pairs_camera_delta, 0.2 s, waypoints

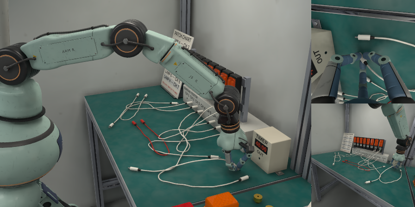R 267 210 1149, 20 87 45, -98 15 14, 8, tips 0 -13 144, 8 3 146, -13 6 146. Base. Camera 681, -2 -92 -40

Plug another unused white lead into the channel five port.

grip=-8 thumb thumb_x=+0 thumb_y=+9 thumb_z=-5 index index_x=-22 index_y=-6 index_z=-14 middle middle_x=+21 middle_y=-10 middle_z=-13
